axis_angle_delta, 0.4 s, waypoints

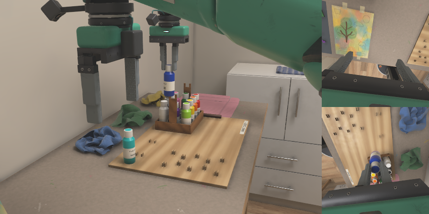R 598 -80 1071, 0 0 -100, 100 0 0, 23. L 509 408 1099, 0 0 -100, 0 -100 0, 110. Base. Camera 264 827 1242, 35 -89 -30, -93 -37 -1

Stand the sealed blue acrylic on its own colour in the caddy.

right position: 0.8 -9.7 -0.5; rotation: -0.22 0.40 0.89 0.4; gripper: 1.4
left position: 0.0 0.0 0.0; rotation: 0.81 -0.58 -0.03 0.1
base: 0.0 0.0 0.0
